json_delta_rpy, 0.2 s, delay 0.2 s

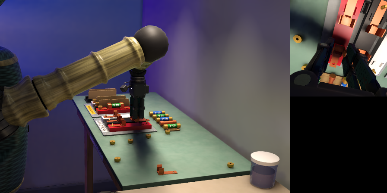R 708 172 77, 0 -1 -100, 13 99 -1, 30. Base. Camera -19 -1398 621, 42 87 -26, 90 -43 3

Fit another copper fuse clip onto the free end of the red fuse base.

{"arm": {"position": {"x": 0.3, "y": -0.7, "z": -4.1}, "grip": 0.23}}
